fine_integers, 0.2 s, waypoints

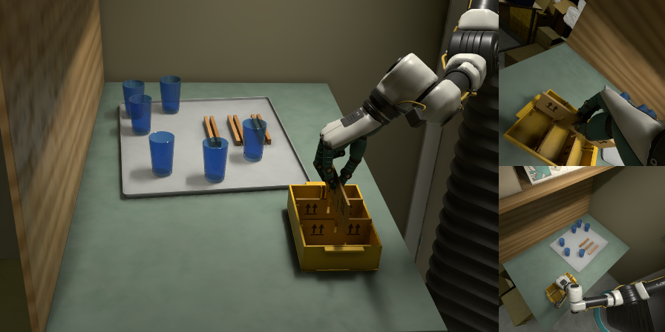R 659 -157 129, 2 -2 -100, 73 -68 3, 0, tips 15 41 125, 23 56 125, 6 55 125, -10 43 56, -22 42 51. Base. Camera 1599 365 756, -69 -53 -50, -63 77 4
65931,-15712,12854,28569,12374,228,0,1485,4096,12457,2318,5566,12548,587,5518,12532,-1010,4326,5577,-2169,4157,5118,0,0,0

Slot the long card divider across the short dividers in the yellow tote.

65940,-15501,12268,28442,11993,403,0,1485,5196,12057,2253,5007,12356,554,4975,12303,-1024,4358,5548,-2128,4154,5123,0,-2,4
